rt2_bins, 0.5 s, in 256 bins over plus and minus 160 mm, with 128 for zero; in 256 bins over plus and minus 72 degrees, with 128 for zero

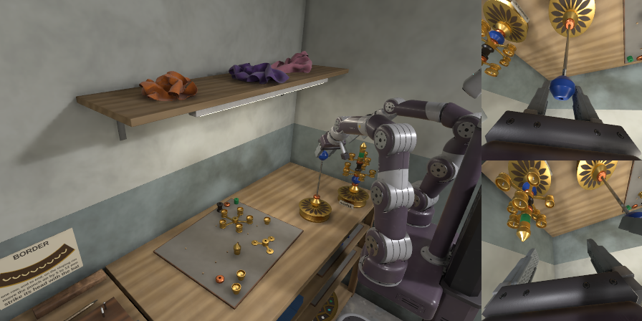R 372 -271 378, 59 -15 -79, 25 97 0, 94. L 449 -111 325, 48 -37 -79, 61 80 0, 45. Base. Camera -61 1011 843, 60 -67 -43, -74 -67 2

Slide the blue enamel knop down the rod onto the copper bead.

0 128 128 128 128 128 128 0 128 128 118 128 128 128 160 128 128 128
